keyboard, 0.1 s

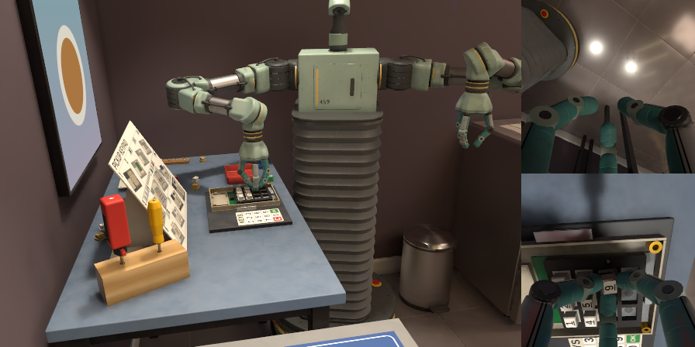R -37 539 1329, 0 100 -4, 91 -2 -41, 14, tips 0 -14 145, 15 9 146, -11 7 146. L 601 398 1264, 0 100 0, 95 0 -31, 25, tips 0 20 147, 18 -10 147, -18 -10 147. Base. Camera 1446, -1 35 94, 100 4 0

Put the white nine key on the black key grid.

R> z5 index 1 1 -1 L> x1
